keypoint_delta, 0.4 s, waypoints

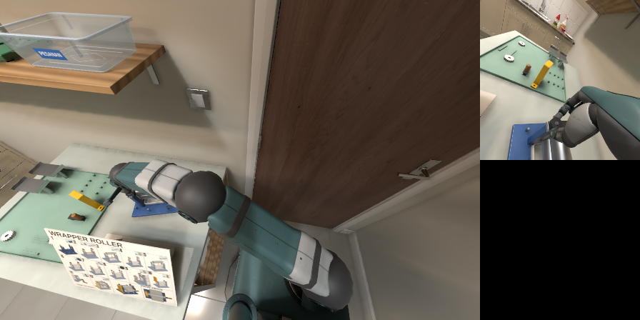R -485 644 303, -4 100 -7, -85 0 52, 6, tips 11 33 124, 17 64 125, 6 44 63. Base. Camera 803, 0 80 60, 100 0 0

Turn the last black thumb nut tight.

R501500502494501503505501497t509527489i502475490m500500500
